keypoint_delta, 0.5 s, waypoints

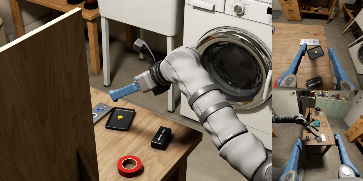R 179 418 1211, -63 47 -62, -77 -28 57, 124. L -41 698 1013, -55 63 54, 70 0 71, 82. Camera 833, -1 57 82, 100 2 0

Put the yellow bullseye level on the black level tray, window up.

done
